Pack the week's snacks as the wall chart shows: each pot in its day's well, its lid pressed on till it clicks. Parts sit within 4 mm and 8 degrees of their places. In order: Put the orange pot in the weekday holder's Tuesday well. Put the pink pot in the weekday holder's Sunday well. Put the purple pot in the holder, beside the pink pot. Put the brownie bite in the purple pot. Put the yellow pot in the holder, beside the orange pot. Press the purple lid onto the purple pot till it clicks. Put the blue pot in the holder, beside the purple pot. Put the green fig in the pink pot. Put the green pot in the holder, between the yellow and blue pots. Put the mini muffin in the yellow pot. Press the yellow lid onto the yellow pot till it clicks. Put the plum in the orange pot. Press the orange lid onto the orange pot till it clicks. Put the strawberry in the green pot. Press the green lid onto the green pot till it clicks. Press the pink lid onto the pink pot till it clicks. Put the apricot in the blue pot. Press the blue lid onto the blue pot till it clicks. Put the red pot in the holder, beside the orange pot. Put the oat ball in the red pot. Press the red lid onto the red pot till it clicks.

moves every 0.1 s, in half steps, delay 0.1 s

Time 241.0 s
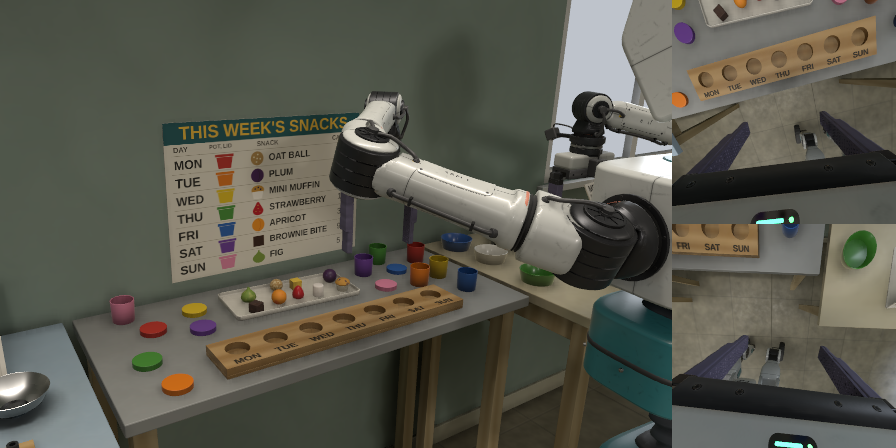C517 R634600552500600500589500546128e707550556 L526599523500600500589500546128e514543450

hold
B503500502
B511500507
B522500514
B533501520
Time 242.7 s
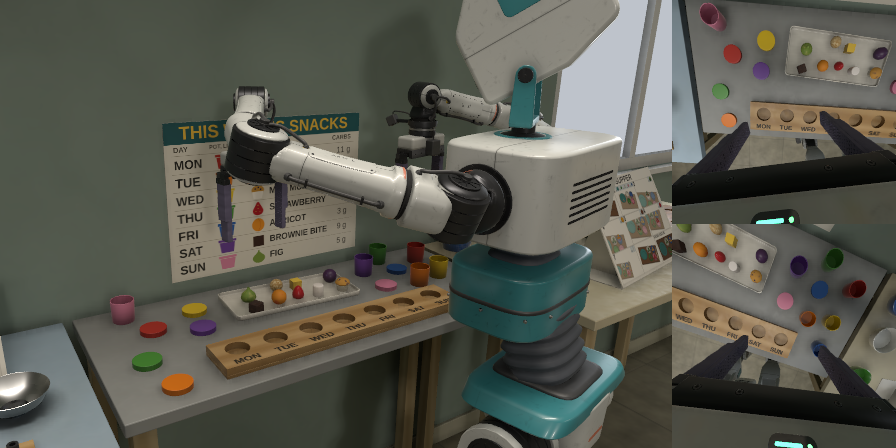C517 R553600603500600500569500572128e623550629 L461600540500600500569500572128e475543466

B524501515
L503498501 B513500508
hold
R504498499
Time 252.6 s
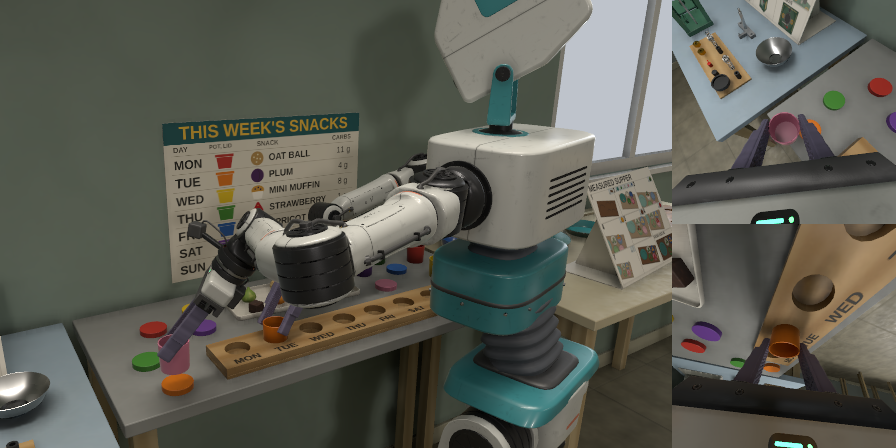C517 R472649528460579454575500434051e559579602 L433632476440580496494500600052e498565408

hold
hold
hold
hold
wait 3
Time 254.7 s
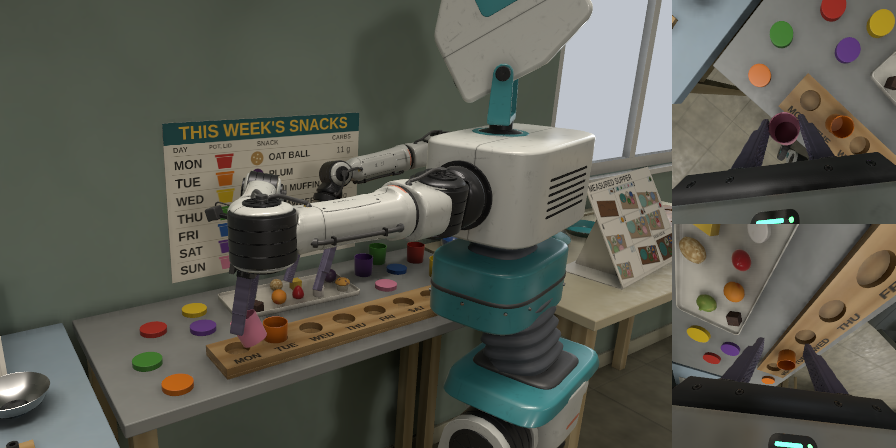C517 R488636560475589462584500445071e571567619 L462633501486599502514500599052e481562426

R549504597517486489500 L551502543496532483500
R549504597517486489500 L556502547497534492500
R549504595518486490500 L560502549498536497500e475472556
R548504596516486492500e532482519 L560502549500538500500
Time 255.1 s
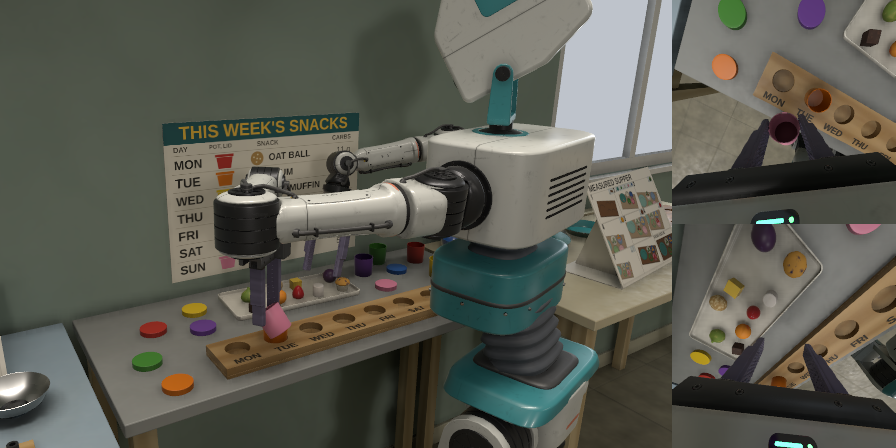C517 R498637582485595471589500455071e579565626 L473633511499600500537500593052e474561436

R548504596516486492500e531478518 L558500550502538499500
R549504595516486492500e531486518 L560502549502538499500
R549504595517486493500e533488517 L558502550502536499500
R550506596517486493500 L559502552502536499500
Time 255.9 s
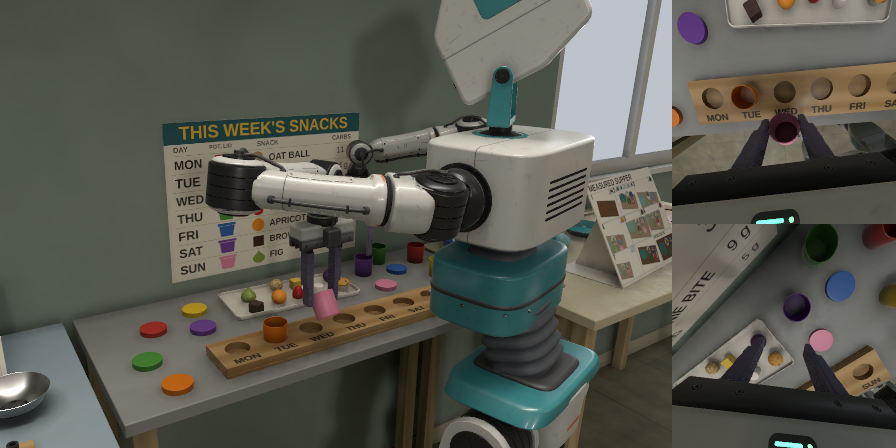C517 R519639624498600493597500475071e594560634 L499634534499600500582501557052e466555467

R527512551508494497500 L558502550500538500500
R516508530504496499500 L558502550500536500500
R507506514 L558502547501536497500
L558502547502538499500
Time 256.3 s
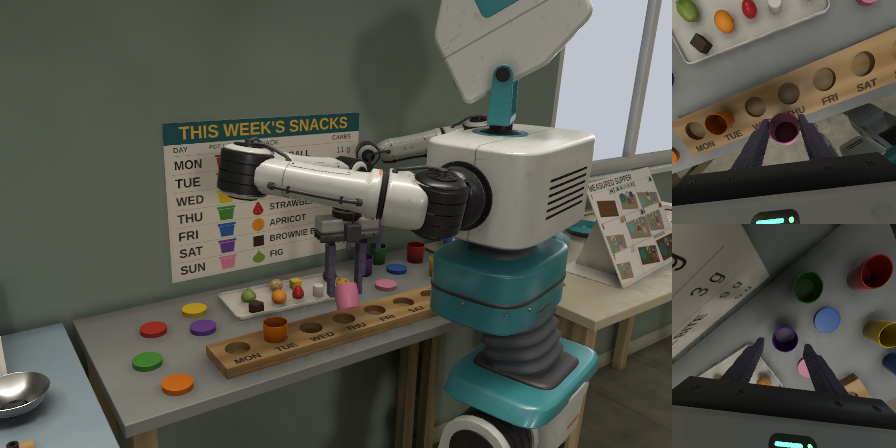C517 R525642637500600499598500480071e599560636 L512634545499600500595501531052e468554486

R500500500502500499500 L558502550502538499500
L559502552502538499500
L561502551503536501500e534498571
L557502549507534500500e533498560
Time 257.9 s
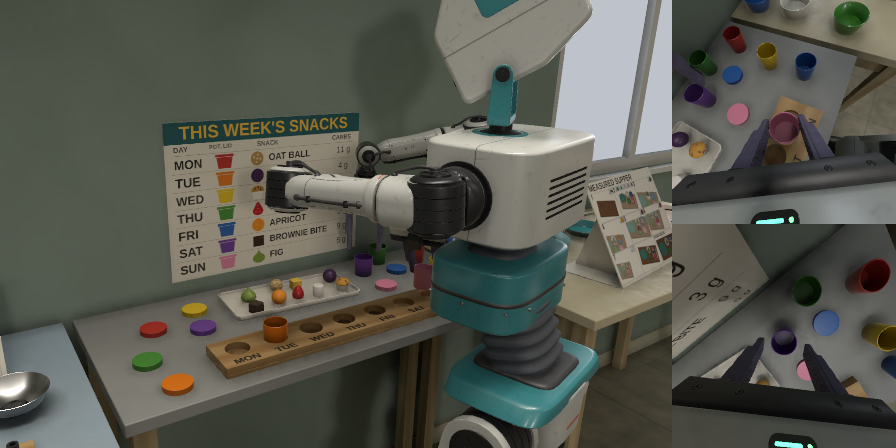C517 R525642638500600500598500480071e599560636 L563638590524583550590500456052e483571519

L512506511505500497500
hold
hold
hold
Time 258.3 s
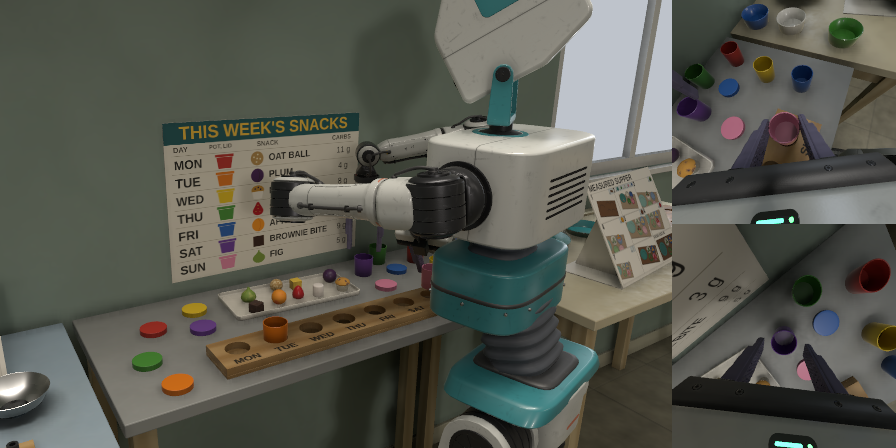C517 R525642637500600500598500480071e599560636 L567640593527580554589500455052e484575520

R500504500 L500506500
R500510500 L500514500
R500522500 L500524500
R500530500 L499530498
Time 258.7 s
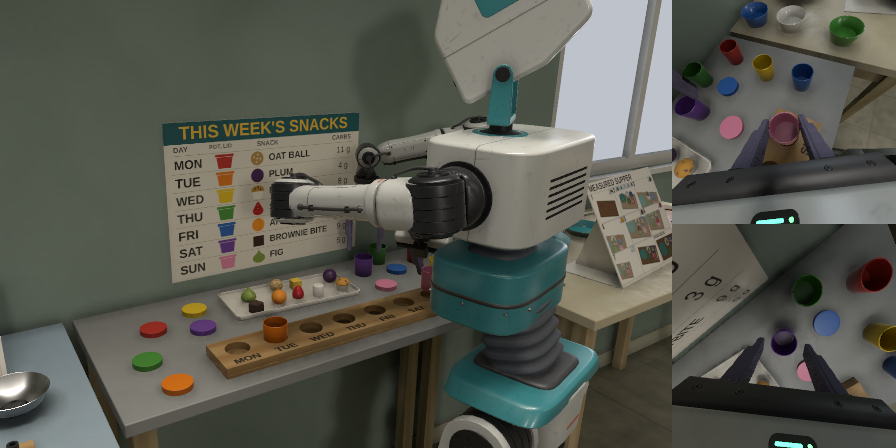C517 R525644637500600500598500480071e599560635 L567642593527580554589500455052e484576520

R500534500 L499528498
R500532500 L500522500
R500524500 L500518500
R500514500 L500514500
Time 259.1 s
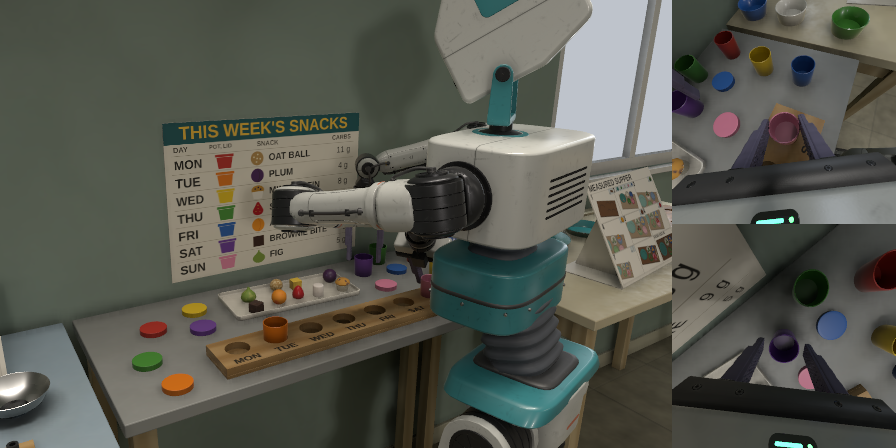C517 R525651637500600500598500480071e598564635 L567648593527580554589500455052e485580520

hold
hold
L500500500
R500500500500500500475 L500500500500500500520
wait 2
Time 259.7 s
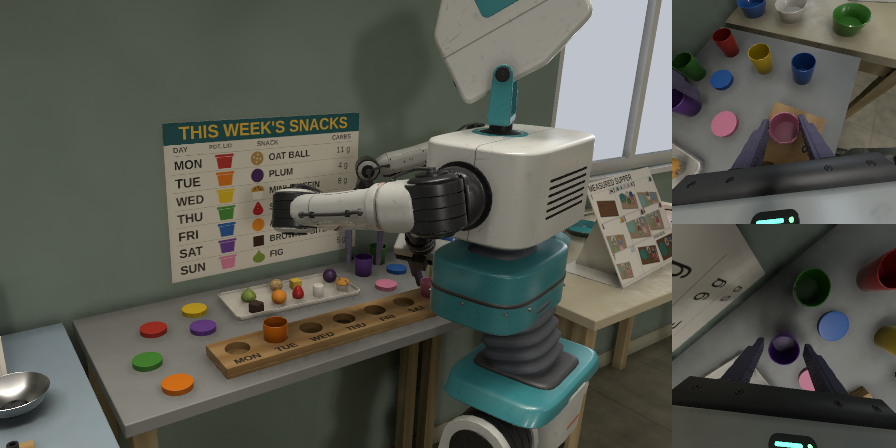C517 R525652637500600500598500480071e598565635 L567649593527580554589500455052e485581519

hold
hold
hold
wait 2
R500500500500500500494 L500494500
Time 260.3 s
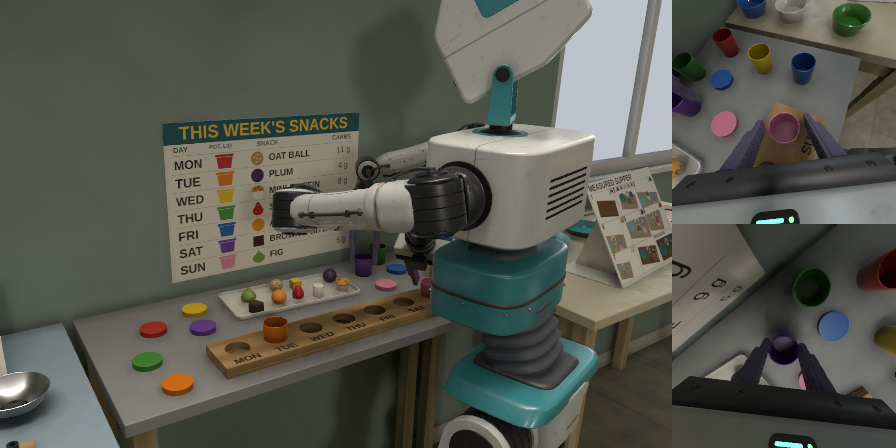C517 R525652637500600500598500480051e598565635 L567649593527580554589500455072e485581519

L500480500
L496460501500496500473
L490438499498492501500
L467440493493486504500
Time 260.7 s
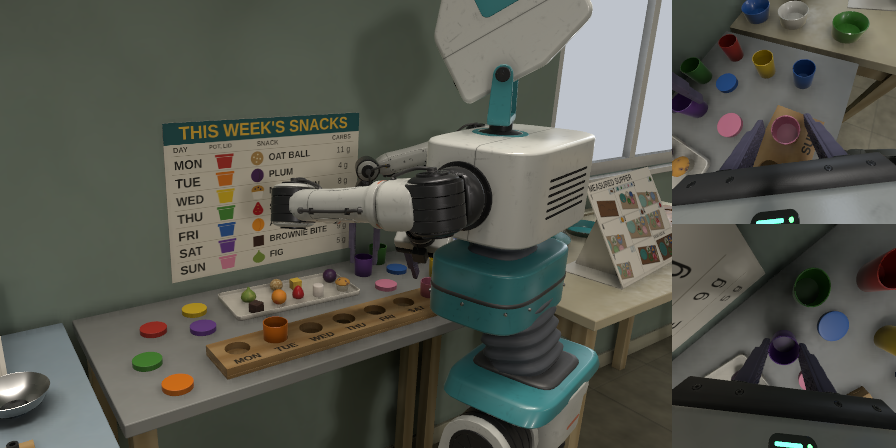C517 R525652637500600500598500480051e598565635 L566642593526580554590500457072e484578520

L431470486489474505500
L410494484486468504500
L405504484486466504500
L410506484485466503500
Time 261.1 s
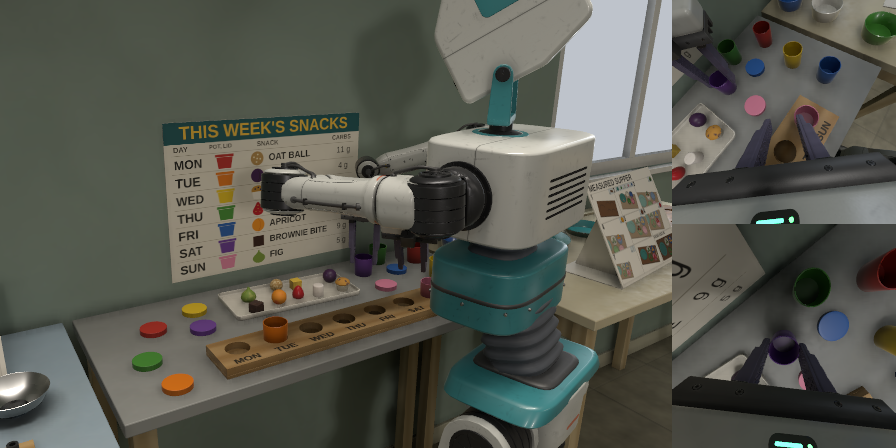C517 R525652637500600500598500480051e598565635 L551636590513585551597500476045e480570516

L411506483485466503500
L412506484485466503500
L415508485484468501500
R500494500 L418506485484466498500
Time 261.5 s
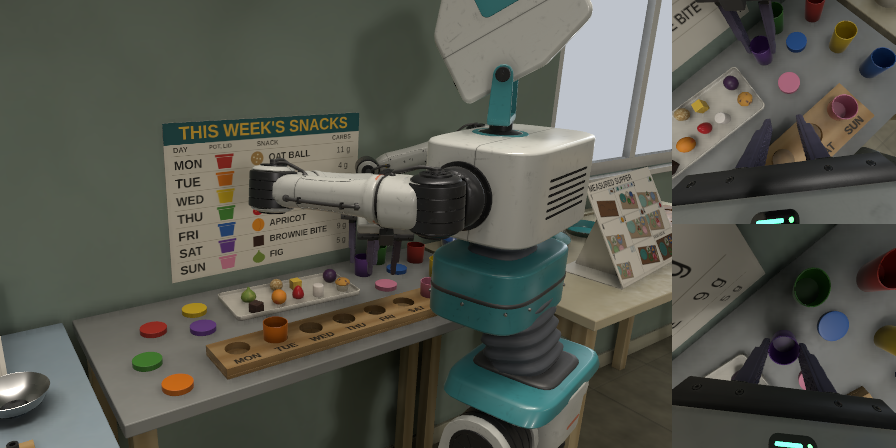C517 R525652637500600500598500480051e598565635 L531638586499590543600500502045e476567509

R499482498 L418506485484466498500
R502462489 L418506485486466500500
R509444474 L418506485486466497500
R518440452 L420504484485468496500
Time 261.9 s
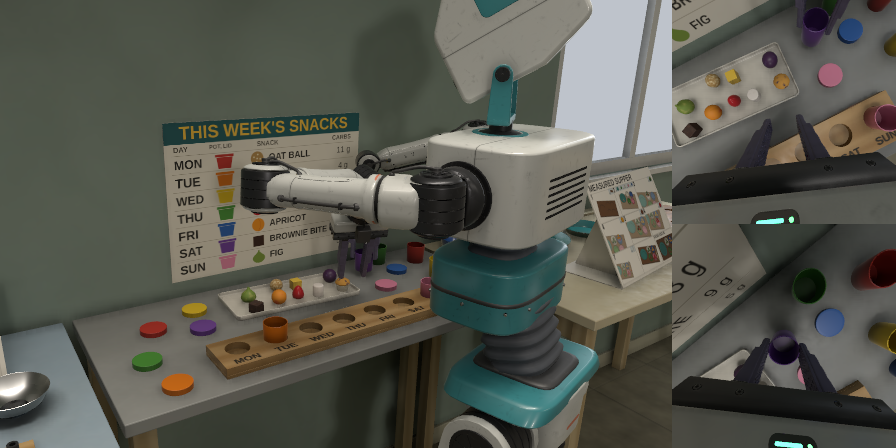C517 R526646636500600501598500480051e599563635 L513639582491595531596500528045e473566504

R527452426 L420506484485468496500
R533470413 L418506485487466495500
R535488404e517484503 L417506484487466495500
R535498402497500499500e504486499 L415506485488466493500
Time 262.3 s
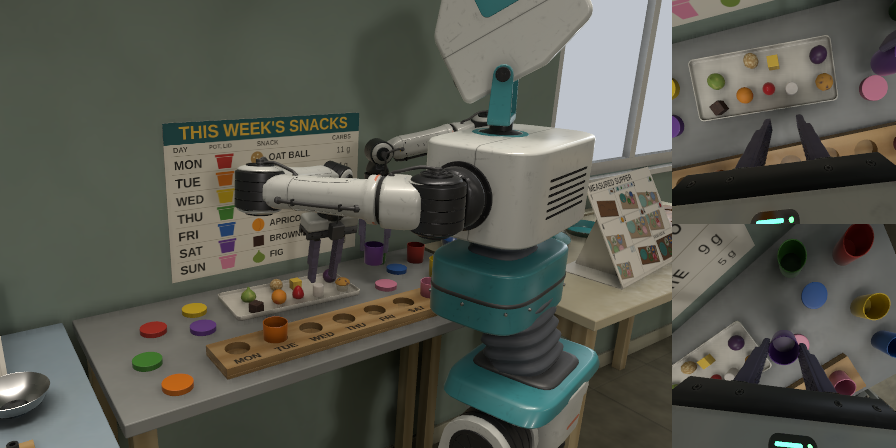C517 R532637619500600501598501480051e604557637 L495640579490598518586500551045e471565499

R536502399 L414506483488466493500
R536504399 L412506484489466491500
R535506402 L410506484489466491500
R533512406 L410508484492468491500
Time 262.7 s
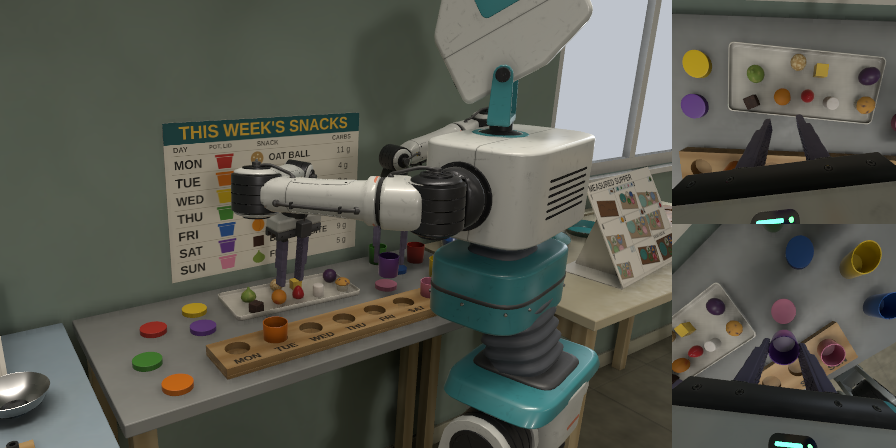C517 R540637597500600501598501480051e604555636 L476642575494600507569500572045e470566496

R530514415 L414508483492472491500
R525514433 L432512488493478493500
R516510456 L462520494498484497500
R508506476 L484518498500492500500
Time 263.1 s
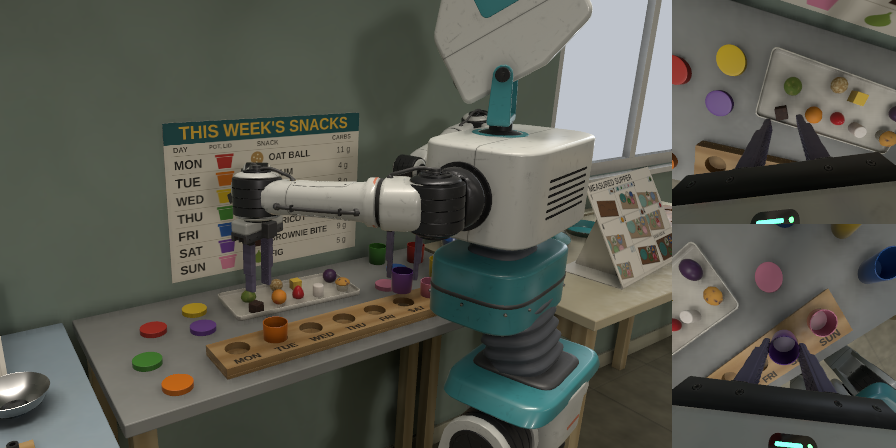C517 R547640581500600501598500480051e597556635 L459644571500600500554500584045e470568497

R503502491
hold
hold
L500500500
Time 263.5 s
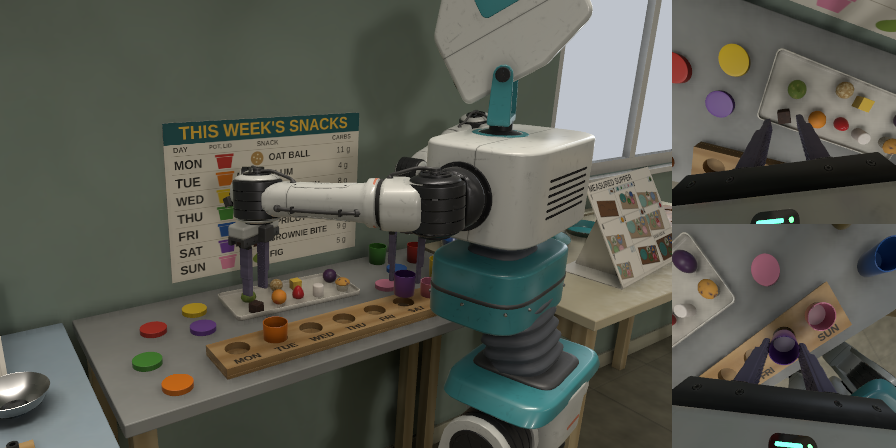C517 R548640579500600500598500480051e596556634 L458646571500600500552500585045e470569497

R500504500 L500502500
R500512500 L500508500
R500520500 L500516500499502498500
R500526500 L501526502499504498500
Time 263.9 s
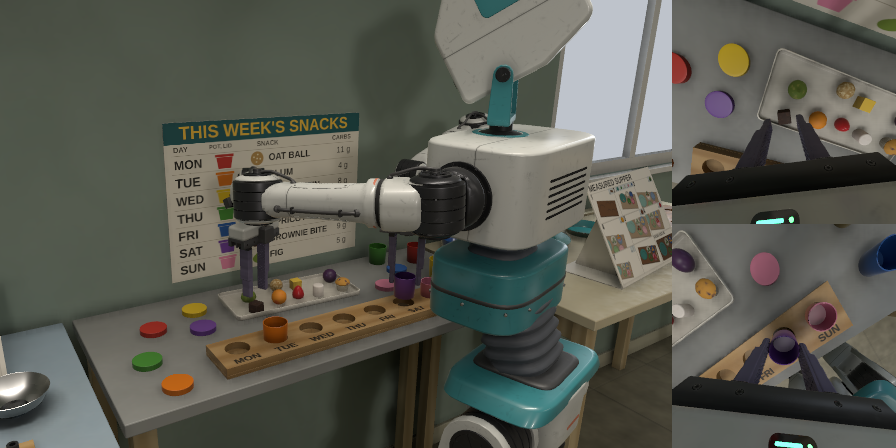C517 R548642579500600500598500480051e595557634 L458647571500600500552500585045e470569497

R500528500e494508499 L501532502
R500524500 L500534500
R500518500 L500528500
R500516500 L500522500
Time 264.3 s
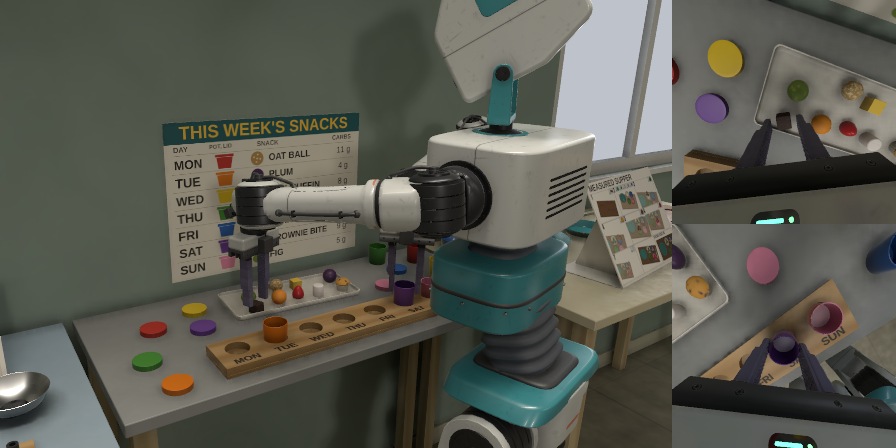C517 R548648579500600500598500480051e594559634 L458654571501600500554500584045e471572499

R500512500 L500510500
hold
hold
R500500500500500500521 L500500500500500500478
hold
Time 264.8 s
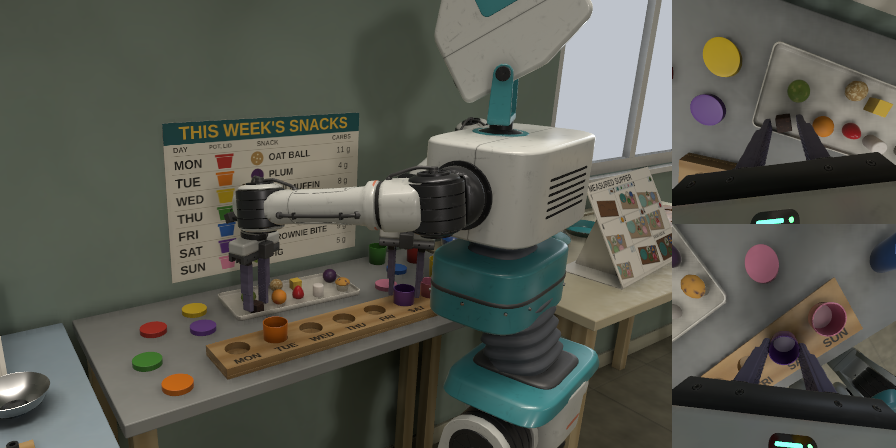C517 R548650579500600500598500480051e594561634 L458656571500600500554500584045e471574499

hold
L500500500
hold
hold
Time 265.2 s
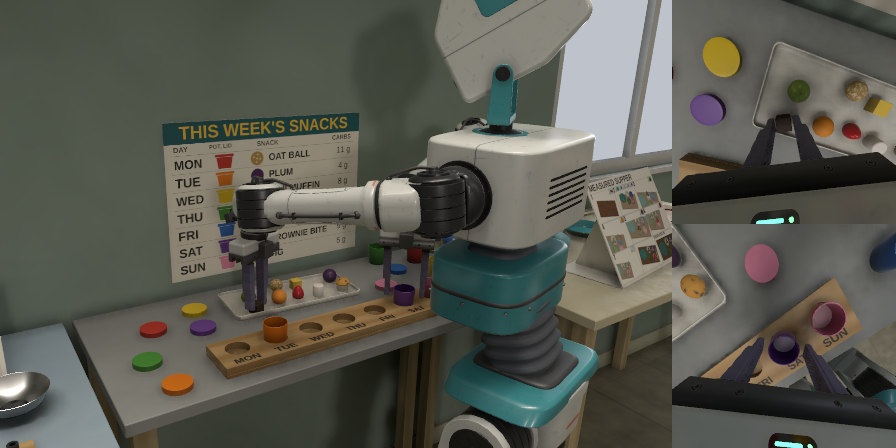C517 R548650579500600500598500480072e594561634 L458656571500600500554500584026e471574499

R500498500 L500498500
R500492500 L502488499
R500482500 L506472501
R503464505 L521450503
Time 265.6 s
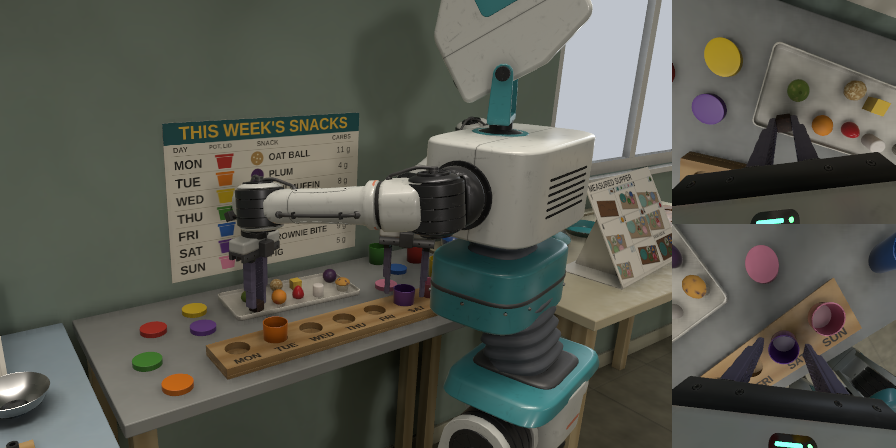C517 R548649579500600500598500480072e594560634 L459654571500600500554500584026e471573499

R507454514 L543436503
R520464537497500502500 L570442504500498500500
R534482561494500502500 L591456506500496500500
R542492573491500501500 L604472507
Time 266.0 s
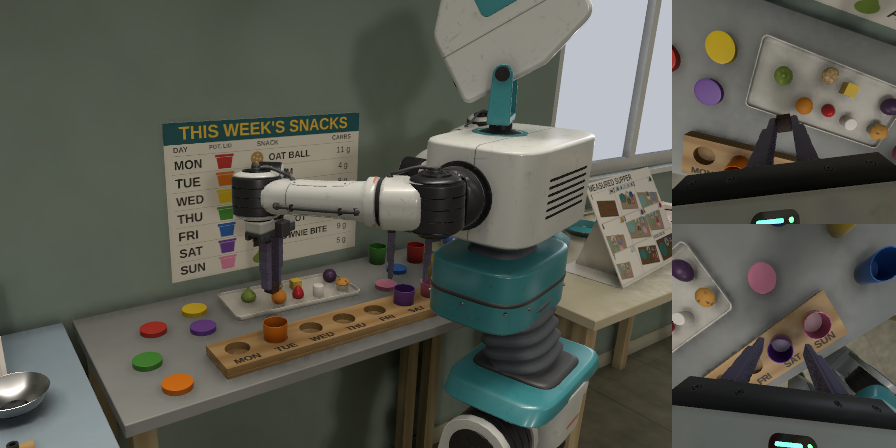C517 R551641585499600498598501480072e601556636 L470642572499600501553500585026e470567497

R542496573491500501500 L608484507499496498500
R542498573491500501500 L608488507
R540500574493500500500 L607488508499496498500
R540500574493500500500e584502492 L607488508499496498500
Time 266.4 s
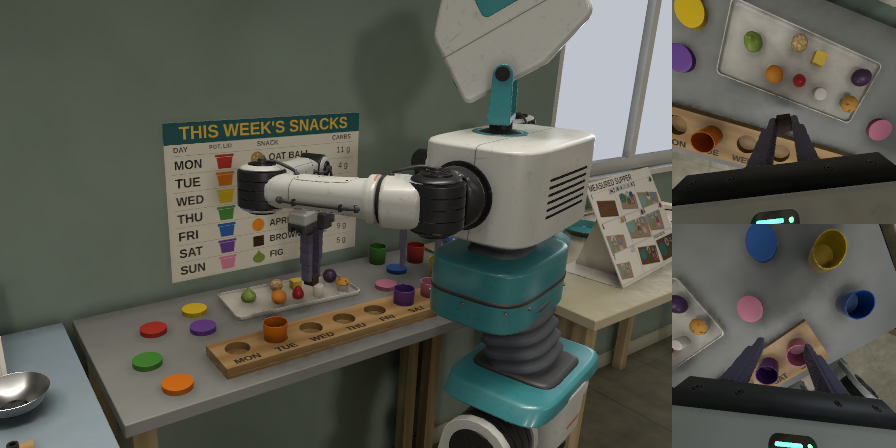C517 R560640601498600491598501480072e625558639 L494638574499600500551500586026e472565501

R540498574491500501500e573502487 L605488506499496498500
R540498574491500501500e569504485 L607490505499496498500
R541498576491500501500 L608490507499496498500
R541498576491500501500 L608494510500496500500e538490556
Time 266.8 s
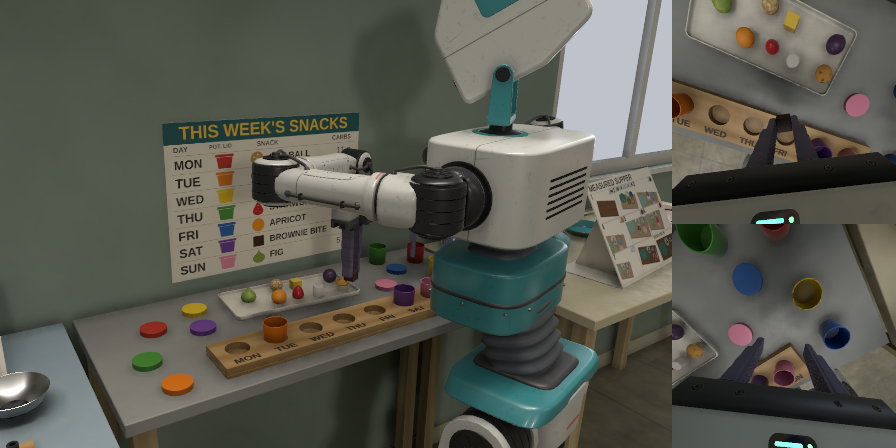C517 R568639618496599484598500480072e643559637 L518636576500600500548501588026e477564511

R541498571494500502500 L607496508502496499500
R536502560496500501500 L598502506
R526508550496500501500 L588508506499498498500
R517514532497500499500 L564508505
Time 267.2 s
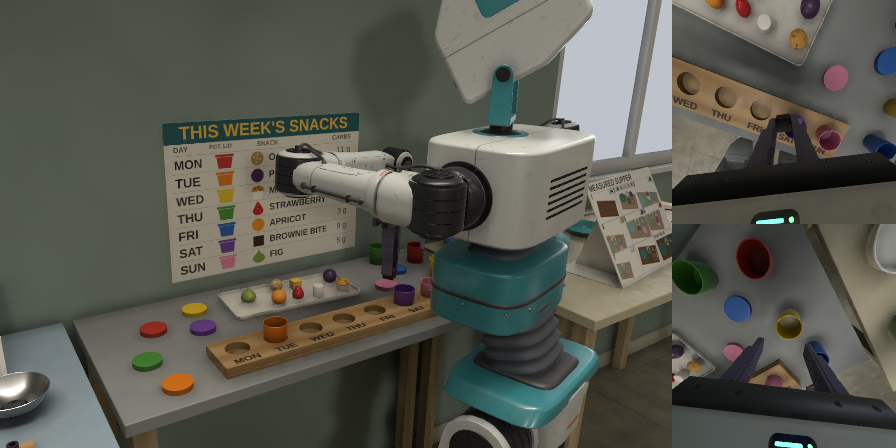C517 R576639633495597478598500480072e652561634 L540635578500600500545500589026e486563524

R507514514 L538506503502498499500
R502508503 L517504500
R500502500500500500500
hold
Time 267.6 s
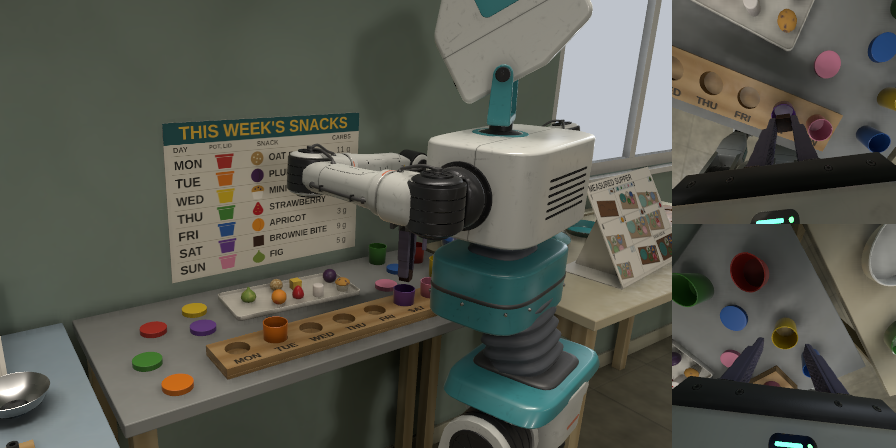C517 R578642636495597477598500480072e653562634 L548636579500600500544500590026e491564529

hold
R500510500 L497506499
R500520500 L497516499
R500534500 L500528500
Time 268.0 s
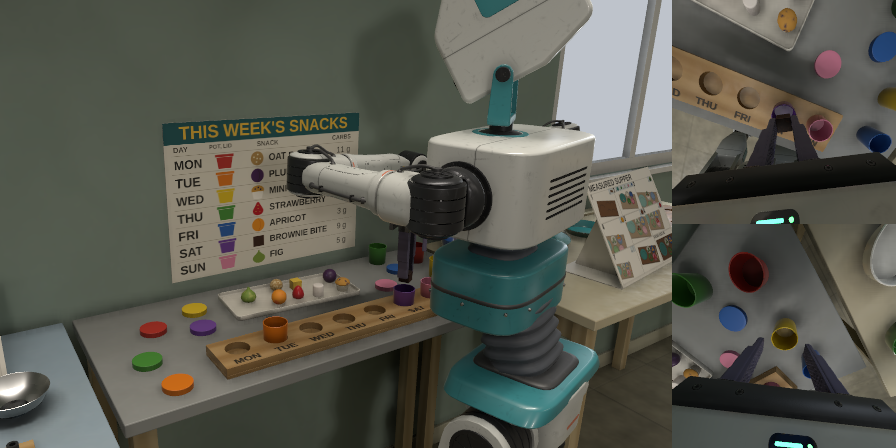C517 R578643636495597477598500480072e653562634 L547637579500600500544500590026e491565529

R500542500 L500536500
R500536500 L500532500
R499524498 L500520500
R499512498 L500510500
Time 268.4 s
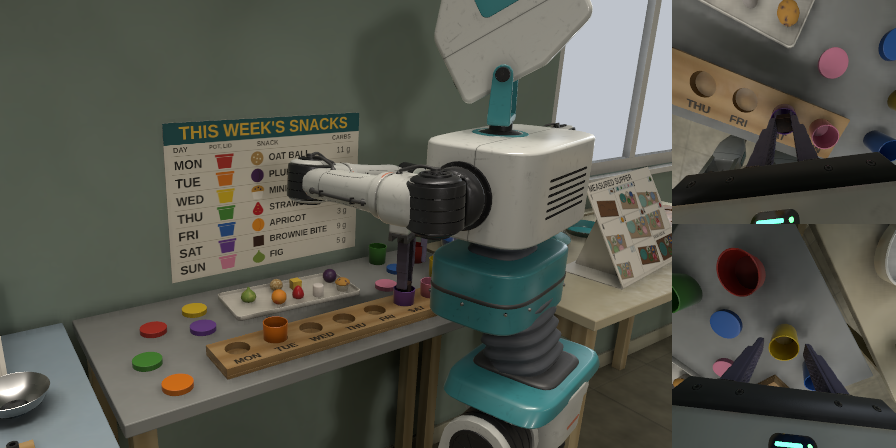C517 R578651636495597477598500480072e651564634 L547644579500600500544500590026e491568529

hold
L500500500
R501498502500500500475 L500498500500500500513
hold
R500500500 L500500500
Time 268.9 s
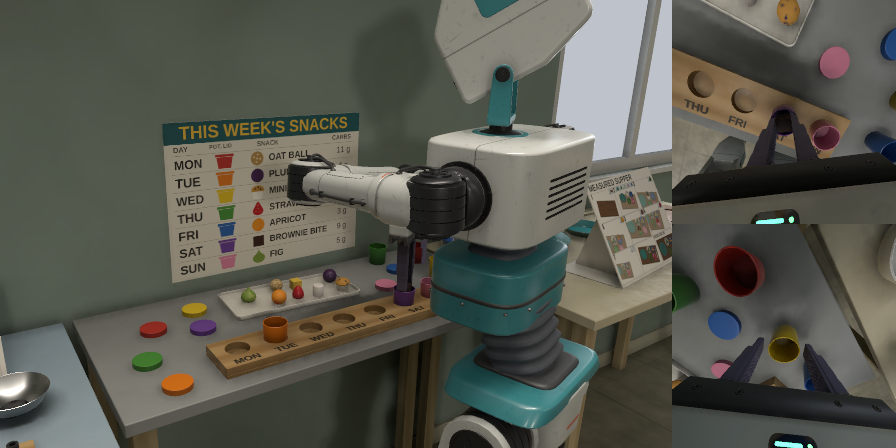C517 R578652636495597477598500480072e651564634 L547645579500600500544500590026e491569529

hold
hold
hold
hold
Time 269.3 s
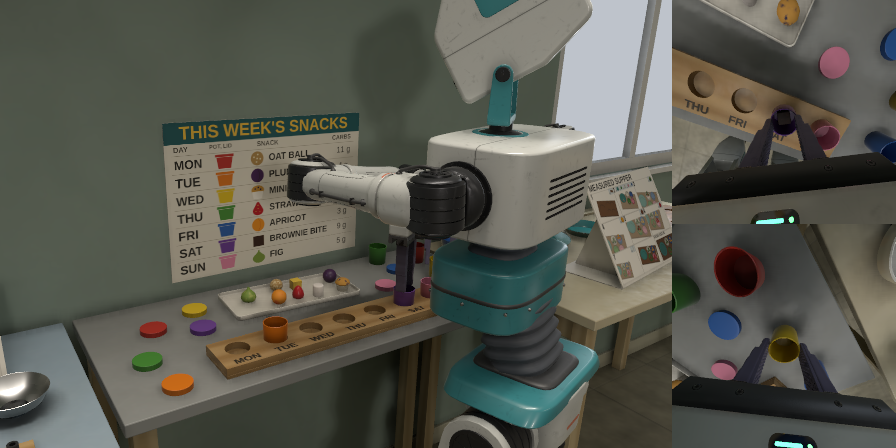C517 R578652636495597477598500480052e651564634 L547645579500600500544500590039e491569529

hold
R500498500500500500493 L500498500
R499488498500500500504 L494492499
R496474498 L486486497
R488454489 L466484492
R476440475500502500500 L445486486500500500536
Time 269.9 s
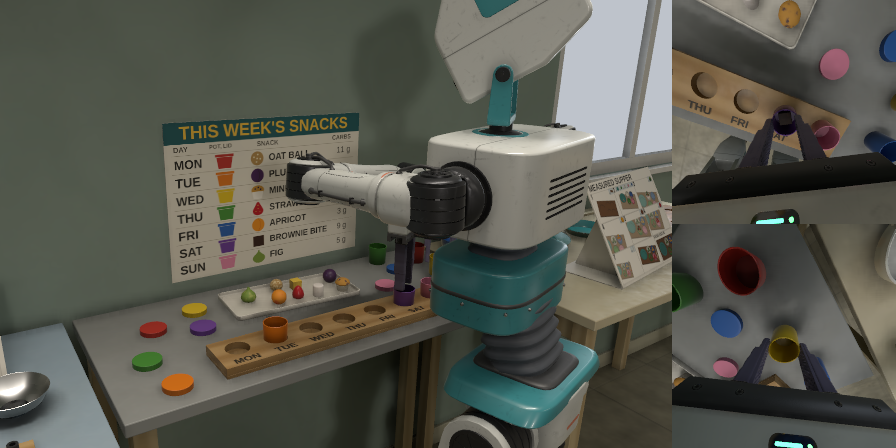C517 R578649636495597477598500480052e651563634 L546643578500600500544500590039e490568528

R458442456e478478507 L427492481
R443456440499504498500 L416498479
R433474429499506498500 L411502478
R431488426500506500500 L409504477
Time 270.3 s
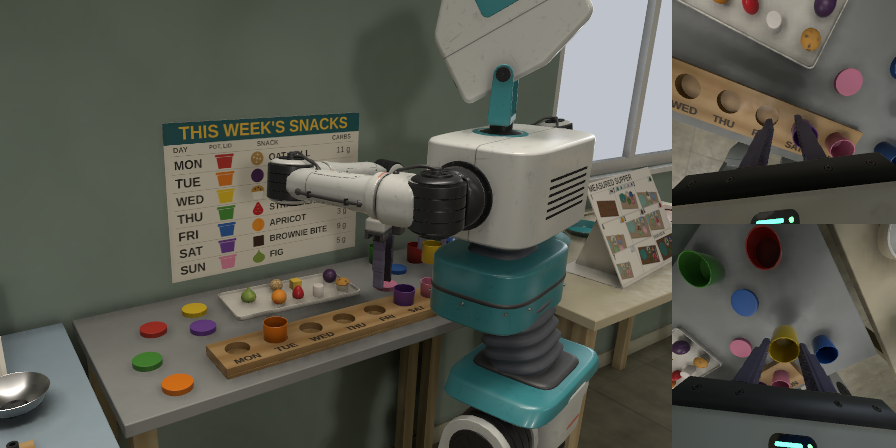C517 R569637626495597477598500478052e646559636 L531641574500600501544499590039e481566518

R430494424499506503500 L411504478
R428494425498506501500 L411504478
R428496425498506501500e419488509 L411504478
R431496426498506501500e417486503 L409504479
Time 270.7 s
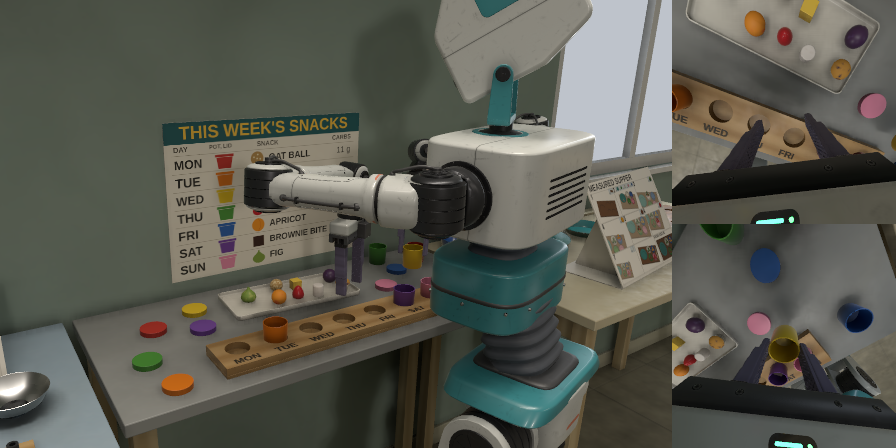C517 R554635609494597478596500473052e631558639 L511642569500600500544499590075e473566504

R431494426499506503500e413486496 L411504478
R429494427499506503500 L411504478
R429496427498508501500 L409504479
R431498426500508500500 L411506478
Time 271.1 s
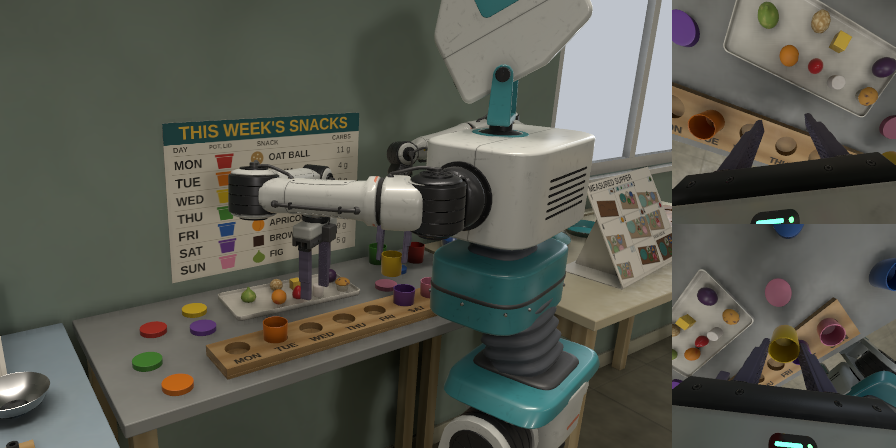C517 R539634593493597478595500469052e611555638 L491643564500600500544499590075e469566493

R430494424501506502500 L411504478
R428494425499506503500 L411504478
R429496427498506501500 L412504480
R431496426498506501500e415496453 L412504480
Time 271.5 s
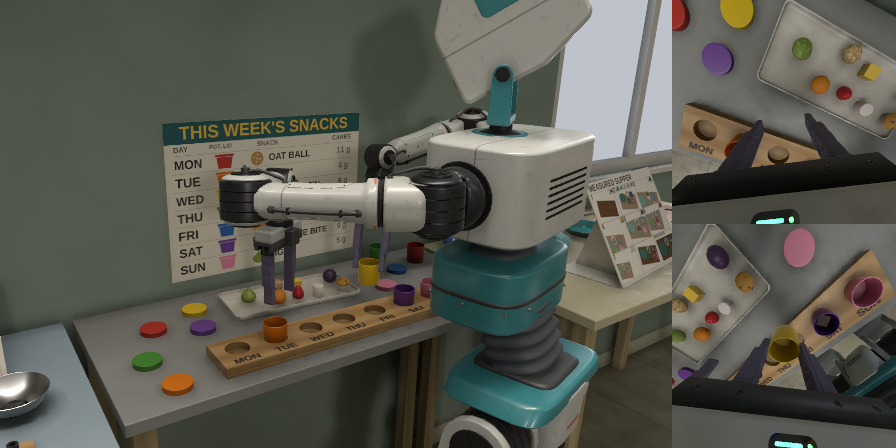C517 R523633576492597478593500464052e590555632 L471644559501600500544500590075e467566484

R431498426499506503500e418494447 L411506478
R429502427499506503500 L411508478
R429510427499506503500 L412512480
R433518429501506502500 L413514479
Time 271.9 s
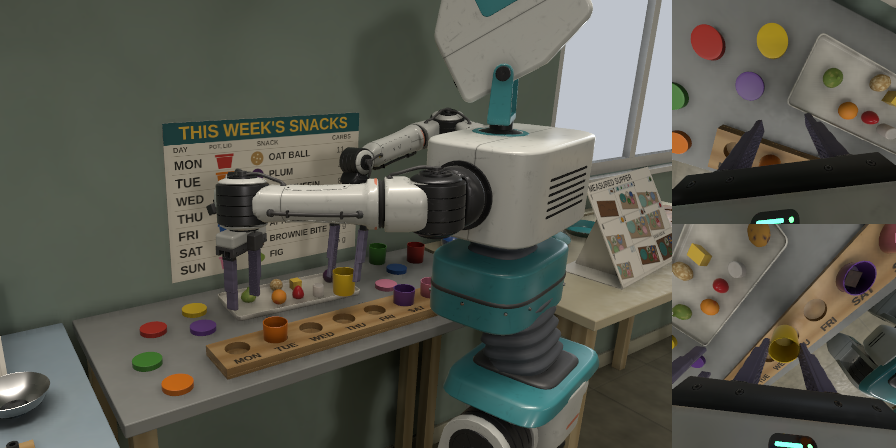C517 R508633559491597478592499460052e572554620 L451645554501600500544500590075e466567481

R440524436501506502500 L424516481
R449528445 L437514485
R464524464499502503500 L456512491
R478518481 L474508493
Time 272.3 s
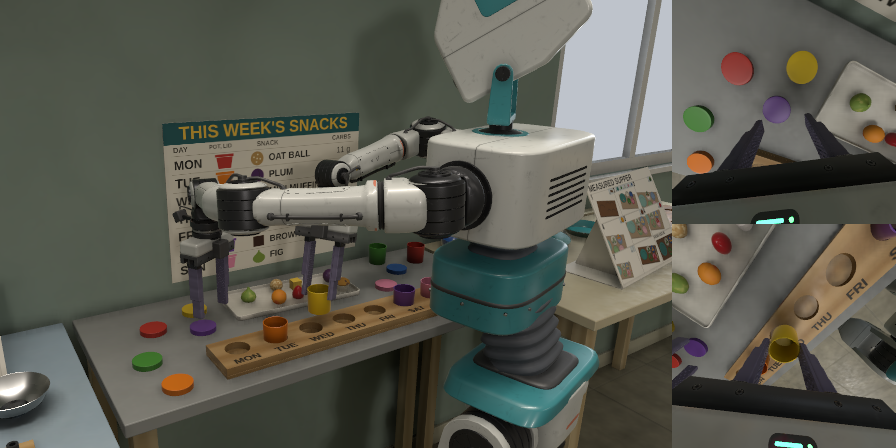C517 R495638544490597479590500456052e559559605 L435649549501600500544499590075e467569482

R490510492498502501500 L489504498
hold
hold
hold
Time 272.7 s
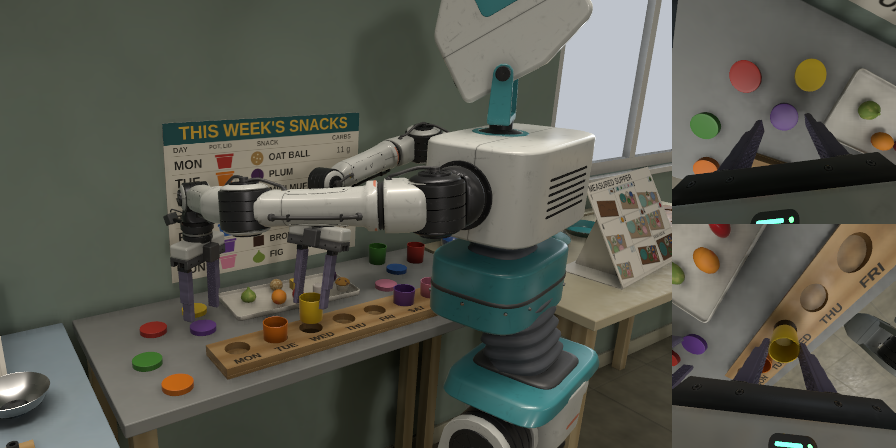C517 R492641541489597479589500455052e557561602 L431650548500600500544500590075e467570483

R500506500 L500504500
R500514500 L500510500
R500522500 L500520500
R500528500 L500530500
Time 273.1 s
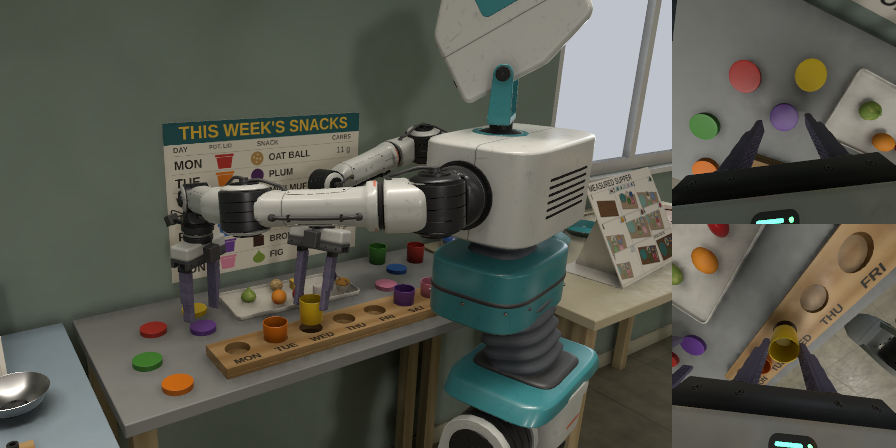C517 R492642541489597479589500455052e557561602 L431651548500600500544500590075e467570484

R500528500 L502534499
R500524500 L502532499
R500518500 L500524500
R500512500 L500516500
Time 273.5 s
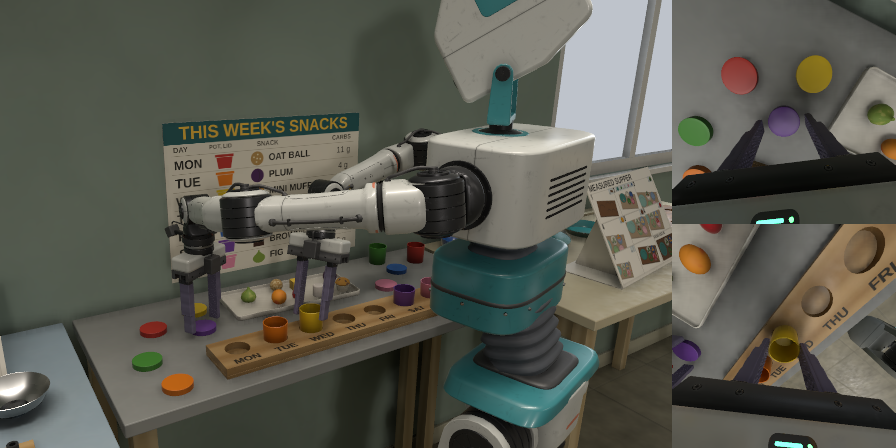C517 R492648541490597478589500455052e556565601 L431658548500600500544500590075e467573485

R500506500
hold
hold
R500500500500500500520 L500500500500500500476
